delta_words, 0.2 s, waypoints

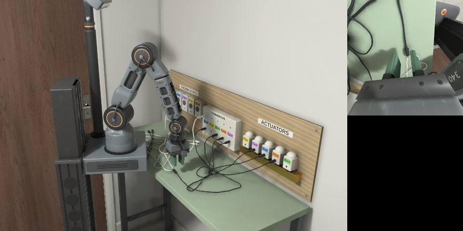R 16 767 1440, -2 100 3, -90 0 -43, 27. Base. Camera 837, 0 35 94, 100 0 0

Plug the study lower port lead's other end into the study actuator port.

R left 3 down 25 away 2 tipaway 0 B500500500
